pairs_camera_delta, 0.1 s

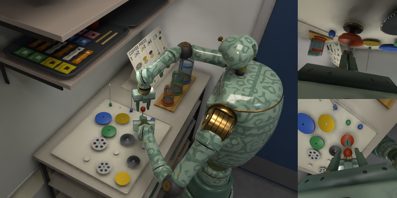R -32 48 1419, -6 74 67, 96 -14 25, 45. L -38 116 1487, -11 -24 96, -99 0 -11, 4. Base. Camera 1165, 6 -75 -66

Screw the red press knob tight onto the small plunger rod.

R: position x=-1 y=+6 z=+6 rotation rx=+0.7 ry=-7.8 rz=-7.0 | L: position x=+0 y=+0 z=+0 grip=-3 | base forward=+0 left=+0 turn_left=+0.0
